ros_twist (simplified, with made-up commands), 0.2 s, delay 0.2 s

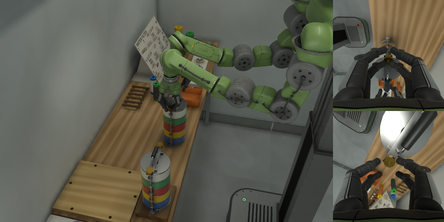R 573 -84 262, 0 0 -100, 84 54 -1, 34, tips 19 -25 147, 18 25 147, -18 25 147, -18 -25 147. L 572 84 272, 2 -2 -100, 100 -1 2, 6, tips 18 11 147, 18 -11 147, -18 -12 146, -18 10 146. Base. Camera 294 1244 1224, 19 -75 -63, -97 -24 -1

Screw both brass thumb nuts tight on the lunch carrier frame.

right_twist: {linear: {x: 0.000, y: 0.000, z: 0.000}, angular: {x: 0.00, y: 0.00, z: 0.00}}
right_gripper: {position: 0.034}
right_thumb: {thumb_x: 0.000, thumb_y: 0.000, thumb_z: 0.000}
right_index: {index_x: 0.000, index_y: 0.000, index_z: 0.000}
right_middle: {middle_x: 0.000, middle_y: 0.000, middle_z: 0.000}
right_ring: {ring_x: 0.000, ring_y: 0.000, ring_z: 0.000}
left_twist: {linear: {x: 0.000, y: 0.000, z: 0.000}, angular: {x: 0.00, y: 0.00, z: 0.00}}
left_gripper: {position: 0.006}
left_thumb: {thumb_x: 0.000, thumb_y: 0.000, thumb_z: 0.000}
left_index: {index_x: 0.000, index_y: 0.000, index_z: 0.000}
left_middle: {middle_x: 0.000, middle_y: 0.000, middle_z: 0.000}
left_ring: {ring_x: 0.000, ring_y: 0.006, ring_z: 0.004}
cmd_vel: {linear: {x: 0.000, y: 0.000}, angular: {z: 0.00}}
